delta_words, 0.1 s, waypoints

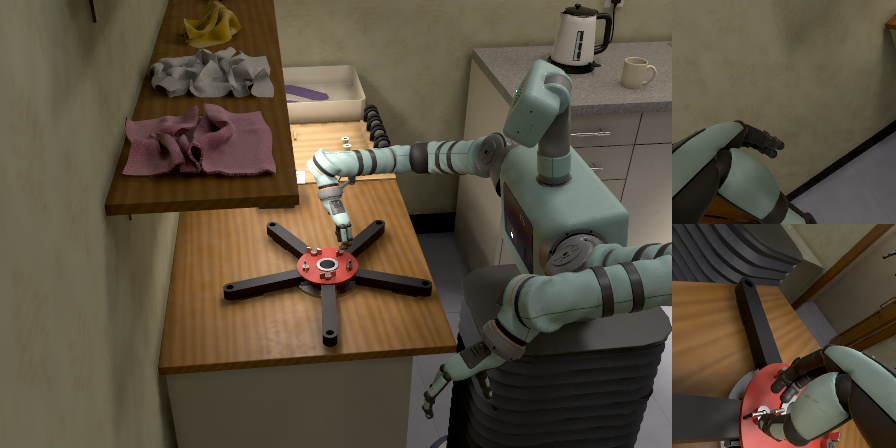R 14 1041 1556, 0 100 1, 34 1 -94, 21, tips 13 22 104, 20 56 105, 5 56 105. L 184 811 781, 0 100 0, 96 0 28, 81, tips 13 10 103, 18 -89 104, 3 -90 105. Base. Camera 1123, 0 54 84, 100 0 0

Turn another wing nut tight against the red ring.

R left 1 down 20 away 2 tipaway 0 open 1t500500500i500500500m500500499 L near 1 tipaway 0t500500500i500500500m500500500 B500501500
